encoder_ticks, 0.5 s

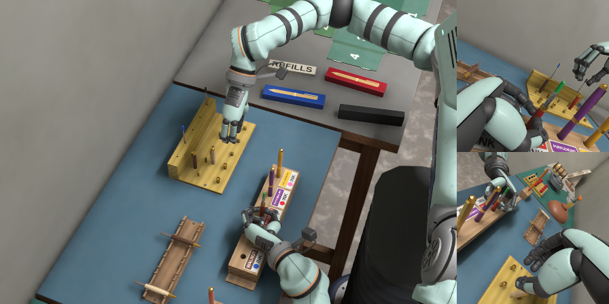R joints 81 51 -54 97 120 -78 3, 516 -55 983, 0 0 -100, 19 98 0, 18, tips 13 24 105, 18 55 105, 4 55 105. L joints 24 60 -43 132 1 -24 145, 425 76 916, 11 -97 -24, -99 -11 0, 0, tips 15 -30 90, 16 -47 92, 5 -38 54. Torso joints 205. Base. Camera 319 777 1999, 15 -60 -78, -97 -24 0
2973,2630,1431,3151,3409,1157,2078,18,13,24,105,18,55,105,4,55,105,2321,2734,1560,3550,2063,1772,3697,0,15,-30,90,16,-47,92,5,-38,54,205,0,0,2048

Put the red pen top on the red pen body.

2923,2627,1476,2940,3615,967,1727,18,13,24,105,18,55,105,4,55,105,2321,2734,1561,3550,2063,1772,3697,0,16,-33,89,16,-44,90,5,-38,54,205,0,0,2048
